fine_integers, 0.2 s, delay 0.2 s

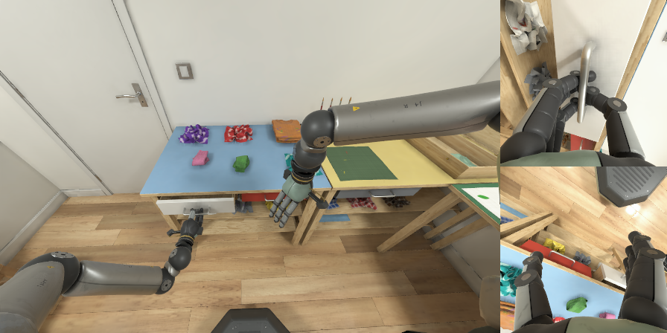R 451 -155 925, 0 0 -100, -59 81 0, 126, tips 0 -75 145, 23 74 147, 0 74 147, -23 74 147. L 580 244 700, 97 -1 -24, 24 1 97, 0, tips 0 -1 142, 23 8 140, 0 -11 148, -23 8 141. Base. Camera 137 -2 1413, 73 -2 -69, -3 -100 0
45085,-15455,92468,9709,-29857,62,12610,0,-7543,14477,2303,7400,14651,0,7374,14691,-2303,7417,14668,57963,24359,69990,13807,13840,10708,0,0,-101,14175,2303,807,13980,0,-1103,14837,-2303,762,14119,0,0,0

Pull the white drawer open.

45072,-15426,92481,9710,-29859,66,12610,0,-7551,14470,2303,7407,14722,0,7413,14675,-2303,7378,14684,54597,24316,70005,13775,13825,10705,53,0,-2330,12600,2303,1036,13885,0,1227,13811,-2303,1329,13816,13,13,2
